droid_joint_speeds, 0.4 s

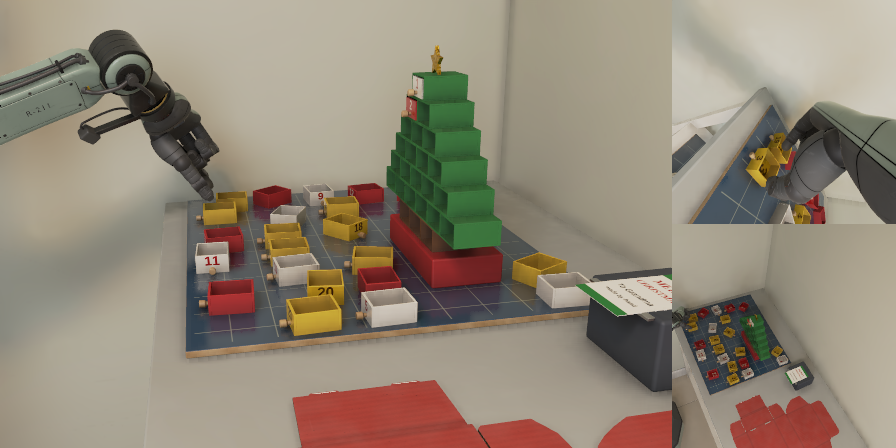R joints -13 -7 115 29 -72 -84, 503 190 71, 50 -4 -86, 5 100 -1, 30, tips 20 22 149, 19 90 151, 8 52 89, -13 48 80. Torso joints 723. Base. Camera 460 -938 363, 22 93 -31, 97 -23 -1

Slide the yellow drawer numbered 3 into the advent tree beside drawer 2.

[-0.01, -0.01, -0.01, 0.00, 0.02, -0.01, 0.74, 0.000, 0.000, 0.000, 0.000, 0.000, 0.000, 0.000, 0.000, 0.000, 0.000, 0.000, 0.000, 0.000, 0.000, 0.000, 0.000]
